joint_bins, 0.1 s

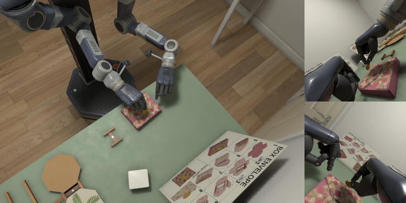R joints -107 42 110 106 19 -26 -61, 506 -5 79, 60 15 -79, 76 19 62, 0, tips 14 43 122, 17 51 125, 6 45 63, -10 43 56, -22 42 51. L joints -46 3 59 96 72 -64 -76, 496 80 68, 45 -52 -73, -48 55 -68, 0, tips 21 -45 80, 17 -48 125, 6 -43 75, -10 -40 66, -22 -39 60. Torso joints 561. Base. Camera 753 -239 985, -25 29 -92, 60 80 8

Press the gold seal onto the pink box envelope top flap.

128 128 128 128 128 128 128 0 128 128 128 128 128 128 128 128 128 128 128 128 128 128 128 128 128 128 128 128 128 128 0 128 128 128 128 128 128 128 128 128 128 128 128 128 128 128 128 128 128 128
